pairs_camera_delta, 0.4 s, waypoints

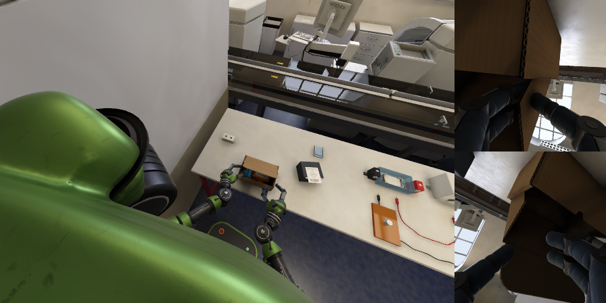R 233 188 784, 9 -59 80, -87 35 36, 36, tips 0 -27 145, 12 26 147, -12 26 147. L 89 96 909, 69 -39 61, -68 -62 39, 0, tips 0 8 143, 12 -8 146, -12 -7 145. Base. Camera 931, 0 -52 -85

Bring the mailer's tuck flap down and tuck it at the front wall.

R: position x=-46 y=-25 z=-39 rotation rx=-2.3 ry=+23.9 rz=-16.6 grip=+1 thumb thumb_x=+0 thumb_y=+0 thumb_z=+0 index index_x=+0 index_y=+0 index_z=+0 middle middle_x=+0 middle_y=+0 middle_z=+0 | L: position x=+0 y=+1 z=+1 rotation rx=-0.3 ry=-0.2 rz=+0.3 thumb thumb_x=+0 thumb_y=-8 thumb_z=-2 index index_x=+0 index_y=+21 index_z=-13 middle middle_x=+0 middle_y=+6 middle_z=-3 | base forward=+0 left=+0 turn_left=+0.0
